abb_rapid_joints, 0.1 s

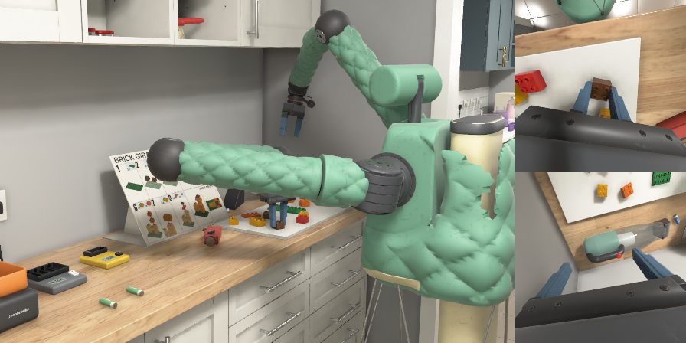R joints 147 -12 137 102 45 66 125, 731 -466 259, 11 13 -98, -1 99 13, 110. L joints 100 37 -99 137 93 -83 77, 486 48 34, 0 0 -100, 37 93 0, 30. Torso joints 564. Camera -545 1833 576, 52 -84 -18, -85 -53 0
T_ROB_R: MoveAbsJ [146.7,-12.2,137.5,101.7,45.3,65.6,124.8], vmax, fine, tool0;
T_ROB_R: g_MoveTo 110.0;
T_ROB_L: MoveAbsJ [100.5,37.4,-98.6,137.1,93.5,-82.6,77.1], vmax, fine, tool0;
T_ROB_L: g_MoveTo 30.5;
Set_torso [564.0];

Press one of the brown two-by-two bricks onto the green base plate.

T_ROB_L: MoveAbsJ [101.8,36.7,-96.9,136.4,96.2,-83.5,78.0], vmax, fine, tool0;
T_ROB_L: g_MoveTo 22.7;
